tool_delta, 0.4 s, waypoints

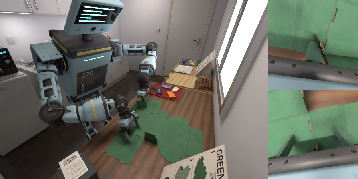R 1 569 488, 35 92 -19, -46 0 -89, 109. L 75 557 754, 5 98 -17, -46 -12 -88, 0. Base. Camera 586, 0 49 87, 100 0 0

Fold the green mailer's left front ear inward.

R494500513498500499501 L514560509500478498500 B500500500
